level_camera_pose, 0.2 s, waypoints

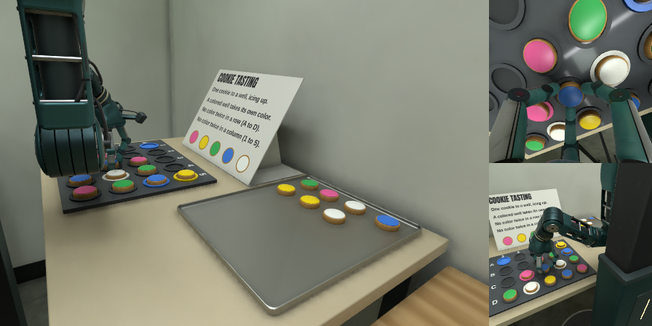R -341 265 715, 0 100 0, -48 0 -88, 40, tips 0 -28 152, 25 14 152, -24 14 152. Base. Camera 296, 2 33 94, 100 -5 0
R415566429500600500452500412040t500500500i500500500m500500500 B500500500

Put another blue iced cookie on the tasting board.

R415567429500600500452500412040t500499500i501500500m499500500
